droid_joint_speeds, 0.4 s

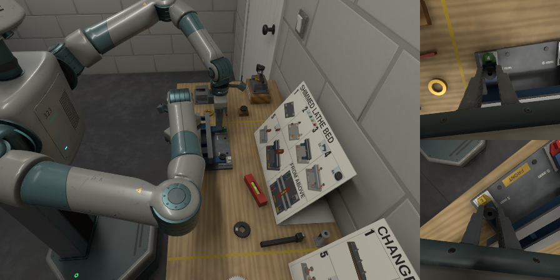R joints 84 18 -85 113 -94 96 -40, 495 -4 55, 0 0 -100, 71 71 0, 25. L joints 113 27 -127 97 -71 63 59, 632 165 54, 0 -1 -100, 0 -100 1, 25. Torso joints 630. Base. Camera 545 -615 769, 4 69 -72, 100 -7 0

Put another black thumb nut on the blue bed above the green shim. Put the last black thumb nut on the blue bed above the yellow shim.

[-0.03, 0.00, 0.03, 0.00, -0.01, 0.03, 1.09, 1.00, -0.02, 0.00, 0.03, -0.01, -0.02, 0.03, -0.25, 0.88, 0.000, 0.000, 0.000, 0.000]
